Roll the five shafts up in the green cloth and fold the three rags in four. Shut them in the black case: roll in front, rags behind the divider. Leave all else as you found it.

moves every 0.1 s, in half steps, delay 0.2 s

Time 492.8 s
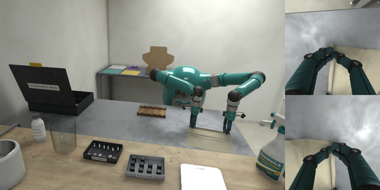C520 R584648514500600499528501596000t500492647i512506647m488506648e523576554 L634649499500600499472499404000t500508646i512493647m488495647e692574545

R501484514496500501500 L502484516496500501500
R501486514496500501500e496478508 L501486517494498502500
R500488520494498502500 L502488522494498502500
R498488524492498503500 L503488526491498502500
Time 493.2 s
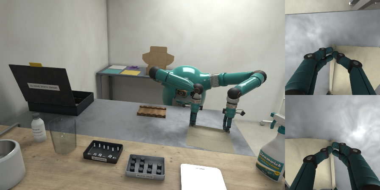C520 R584645517499600496527504596000t500492647i512506647m488506648e522572556 L634646503499600496473496404000t500508646i512494647m488495647e695572548

R500488526491498502500 L502488529491498502500
R499488528491498502500 L501488530491498502500
R498490530492498503500 L500490533492498503500e517486522
R498490530494498502500 L499490534494498502500e516488520
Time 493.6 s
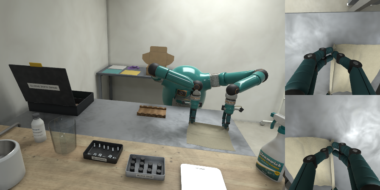C520 R584643522498599489526511596000t500492647i512506647m488506648e520567558 L634643508497599489474489404000t500508646i512494647m488495647e700571552

R498488530 L499488534
R498486530500498500500 L499488534500498500500
R496488531 L499488534
R496488531501498502500 L499488534502498499500
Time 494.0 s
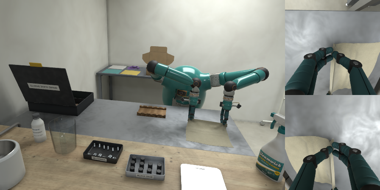C520 R584640528497599486524514596000t500492647i512506647m488506648e518564560 L634641516496599486476486404000t500508646i512494647m488495647e703569556

R496488531503496500500 L497488535503496500500
R495488532 L497488538503496500500
R495488532503498500500 L497488538504498499500
R495486532503498500500 L497488535503498498500
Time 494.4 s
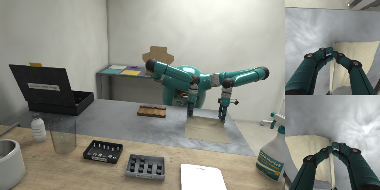C520 R583637535497599487522513597000t500492647i512506647m488506648e515561562 L634638524497599487478487403000t500508646i512494647m488495647e705568558

R496488531504498499500 L497488535504498499500
R496488531504498499500 L497488535504498499500
R496486531504498499500e491484512 L499486534504498499500
R496486531506496498500 L499486534506498498500
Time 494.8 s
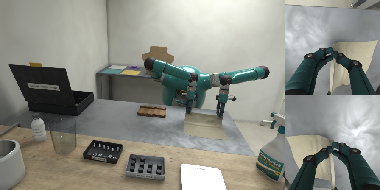C520 R582635542498599490521510597000t500492647i512506647m488506648e513559564 L633635531498599490479489403000t500508646i512494647m488495647e705567560

R497486532509496498500 L499486534507498499500
R496486531509498498500 L497488535509498498500
R496486531509498498500 L497486535512498499500e497486505
R498486530510498500500 L499486534512498499500
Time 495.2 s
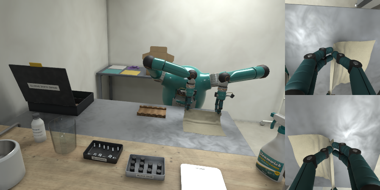C520 R582631549499600495519505598000t500492647i512506647m488506648e511557566 L633632539499600494481494402000t500508646i512494647m488495647e706566561

R498486527510498500500 L499486531510498497500
R497488525512498499500 L498488527509498498500
R497490522509500498500 L498490524509498498500
R498492517506500498500 L500492520507498499500
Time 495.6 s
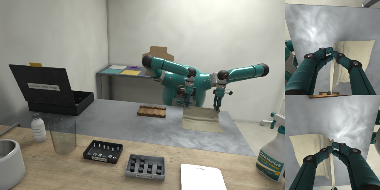C520 R581629555500600502517498598000t500492647i512506647m488506648e509556567 L632629546500600502482502402000t500508646i512494647m488495647e705564562

R499496511
R498500504503500500500 L500498503
hold
hold
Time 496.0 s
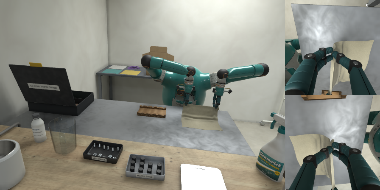C520 R581628558501600505517495598000t500492647i512506647m488506648e508556568 L632628549501600505483505402000t500508646i512494647m488495647e705563562

R500500500
hold
R500500497 L500500497502500499500
R499498488504500499500 L499498488506500498500
R496496478512498499500 L497496480512500499500
R494498469513498497500 L496498472513500497500
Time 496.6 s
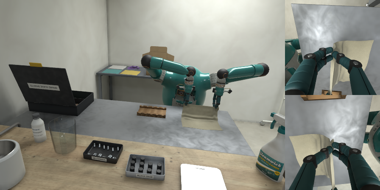C520 R581627557501600505517494598000t500492647i512506647m488506648e508557567 L632628548501600506483506402000t500508646i512494647m488495647e704563561

R494500467513500497500 L497500470513498497500
R496502465513500497500 L495502468512498499500
R496502465512498499500 L496504465512500499500
R494504464512498499500 L496504465512500499500
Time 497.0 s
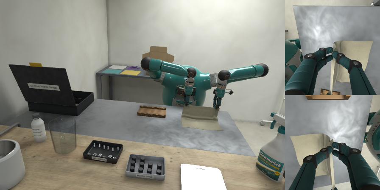C520 R580627551503599515516484597000t500492647i512506647m488506648e508562564 L631627543502599515484516402000t500507646i512494647m488495647e700564557

R494506464512498499500 L496506465512498499500
R494508467512500499500 L497508467510498497500
R494508467512500499500 L495508468510498497500
R495512468512498499500 L495510471512500499500e473504478
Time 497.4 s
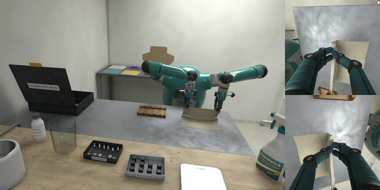C520 R579628544504597524515475596000t500492647i512506647m488506648e510566561 L630629535503597524485524404000t500507646i512494647m488495647e696565552

R495516468512498499500 L495516471513500497500e473504478
R495520471512500499500 L495520471513500497500
R495522471512500499500 L496522472512498499500
R495522474512500499500 L496520475512498499500
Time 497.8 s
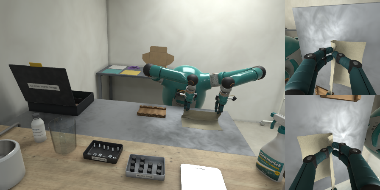C520 R578631537505594533514467593000t500492647i512506647m488506648e513571558 L629631529505594533486534407000t500507646i512494647m488495647e689567547

R496520475512500499500 L497520477512500499500
R496518478510498500500 L498520478509500498500
R497518480509498498500 L497520480509500498500
R497520480509500498500 L498520481509498498500
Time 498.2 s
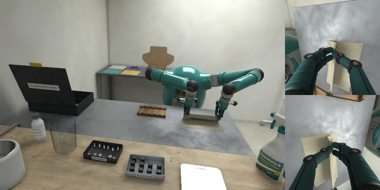C520 R577635532506591541513458590000t500492647i512506647m488506648e517577555 L628636524506591542487542410000t500507646i512493647m488495647e684570543

R495520481509500498500 L498518484509500498500
R498520484507500499500 L498518484507500499500
R498520484507500499500 L498520484507500499500
R499520486507500499500 L499522486507500499500
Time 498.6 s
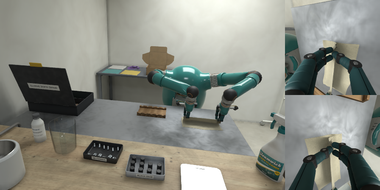C520 R576639527507588547512452587000t500492647i512506647m488506648e521582553 L628640520507588547488548413000t500507646i512493647m488495647e680574539

R497520487507500499500 L499520486507500499500
R499520488507500499500 L499518488506500498500
R498518491 L498516491504500499500
R499510496503500500500 L499510496
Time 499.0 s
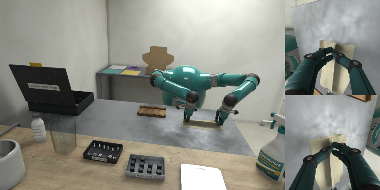C520 R576643525508585552512447584000t500492647i512506647m488506648e525587552 L627644517507585552488553416000t500507646i512493647m488495647e676578537

hold
R500500500 L500500500500500500500
hold
hold
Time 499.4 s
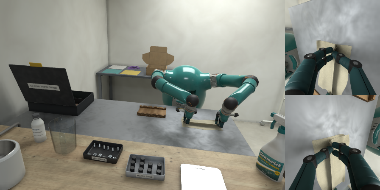C520 R576645524508584554512445583000t500492647i512506647m488506648e527588551 L627646517507584554488554417000t500507646i512493647m488495647e675579536

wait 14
R499500498t500507496i500496497m500495497 L502500499t500493497i500505498m500504498
Rt500497498i500504499m500504499 L500498497t500503498i500496499m500495499
R499498496t500486499i500514499m500515499 L499498496t500514499i500486499m500485499
R499498496t500483500i500517500m500518500 L499498496t500518500i500483500m500482500
R499498496t500486500 L499498496i500486500
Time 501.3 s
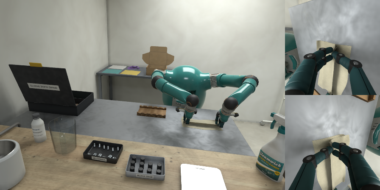C520 R575645523507584554512445583000t500491645i512508646m488507647e527589551 L627645516507584554488554417000t500508645i512492647m488493646e675579536

R499498496 L499498496t500507500
R499498496 L499498496
R501498494 L498498494
R499498493497500500500 L498498494
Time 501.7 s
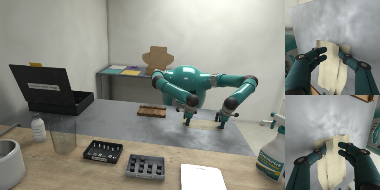C520 R575645522507584554512445583031t500475645i512523647m488524647e528589551 L627645515507584554488554417031t500525646i512477647m488477647e674579536

R499498493 L498498494497500500500
R498498494 L499498496
R499498496498500501500 L499498496
R500498497
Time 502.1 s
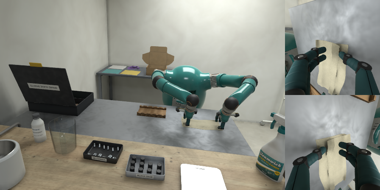C520 R575644521508584553512446584032t500475645i512524647m488524647e529588551 L626645514508585553488553416032t500525645i512476647m488476647e673579535

hold
hold
R500500503493500501500 L501500502491500502500
R499502508483500501500 L504502505482500504500
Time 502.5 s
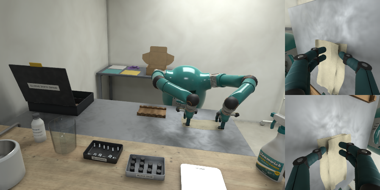C520 R575644520507585553512447584032t500475645i512524647m488524647e529588551 L626644513507585553488553416032t500525645i512476647m488476647e673579535

R499500511477500503500 L505502509477500503500
R499502511474500503500 L503502510474500503500e534474521
R500502510474500503500e463464514 L503502508472500504500e536476523
R499502508474500503500 L503504508475500504500e537480524
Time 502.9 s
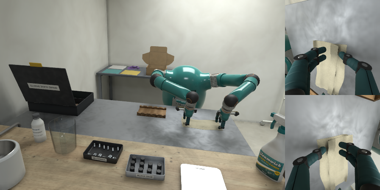C520 R575644522506590543512456589033t500475645i512524647m488524647e523584552 L627645514506590543487544411032t500525645i512476647m488476647e678576538

R499502508472500504500 L505504506475500504500
R498504507474500503500 L505504506474500503500
R497506505474500503500 L505506506472498504500
R497506505472500504500 L504506505472500504500
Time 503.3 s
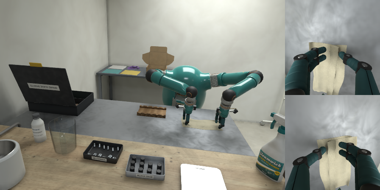C520 R575645523503597522513478597033t500475645i512524647m488524647e514576556 L628646515503597523486523404032t500525645i512476647m488476647e687571544

R499506506472500504500 L505506503472500504500
R499506506475500504500 L504506502474500503500
R497506502478502504500 L504506502477500503500
R497506502481500502500 L501504502482500504500
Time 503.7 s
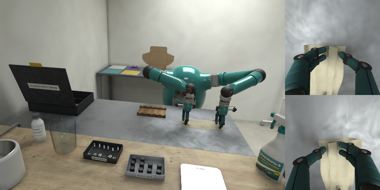C520 R574647524501600502513498599033t500475645i512524647m488524647e510572559 L629647516501600502486502401032t500525645i512476647m488476647e694570548

R498502501488500501500 L501502502490500503500
hold
hold
hold
